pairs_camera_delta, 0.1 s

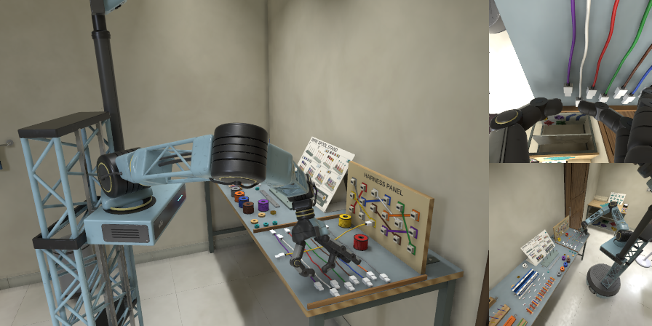R 235 350 1134, 21 97 -11, 95 -18 25, 24, tips 0 -25 158, 30 123 158, 0 23 160, -30 125 157. Base. Camera 719, -4 -96 -29

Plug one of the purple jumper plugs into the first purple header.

position x=-1 y=+6 z=+1 rotation rx=+0.0 ry=-0.5 rz=-0.1 grip=-1 thumb thumb_x=+0 thumb_y=+0 thumb_z=+0 index index_x=+0 index_y=+2 index_z=-1 middle middle_x=+0 middle_y=+0 middle_z=+0 ring ring_x=+0 ring_y=-1 ring_z=+0 | base forward=+0 left=+0 turn_left=+0.0
